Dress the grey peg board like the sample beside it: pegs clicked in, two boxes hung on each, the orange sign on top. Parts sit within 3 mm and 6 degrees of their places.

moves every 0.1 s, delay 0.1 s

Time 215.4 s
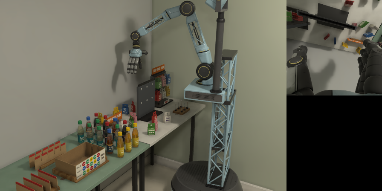C519 R483677945500600500462500408153t500408676i530590678m500590678r470590678e583553924

hold
Ri500503499r500503499
Ri500513494r500513494
Ri500520490r500520490
Ri500528483r500528483
Ri500521485r500521485
Ri500511491r500511491
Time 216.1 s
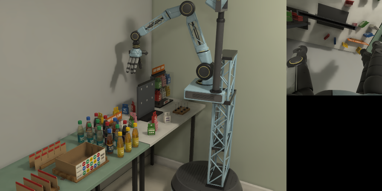C519 R483677945500600500462500408153t500407676i530619662m500590678r470619662e583553924

Ri500505496r500505496
hold
Ri500505496r500505496
Ri500505496r500505496 B496500500
B484500500
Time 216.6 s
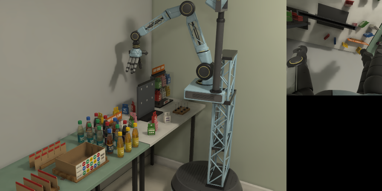C519 R483677945500600500462500408153t500407676i530622659m500590678r470622659e584553924

B469500500
Ri500503497r500503497 B455500500
B446500500
B442500499
B443500499
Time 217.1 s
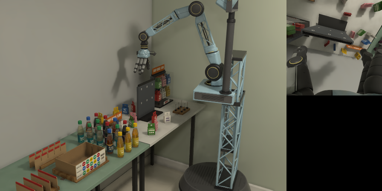C519 R505677936500600500462500408153t500407676i530622659m500590678r470622659e605553915

B448500499
B458500500
B471500500
B486500500
hold
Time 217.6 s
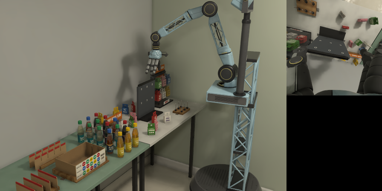C519 R524677929499600501461500408153t500407676i530622659m500590678r470622659e623553907

hold
hold
hold
hold
hold
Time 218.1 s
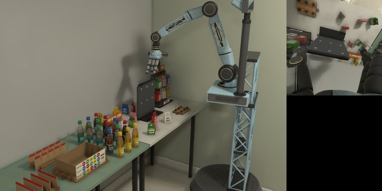C519 R523677929500600500461500408153t500407676i530622659m500590678r470622659e623553907

R500499500
R500494500e500495500
R500489500e500488500
R500483500e500482500
R501478500e501479500
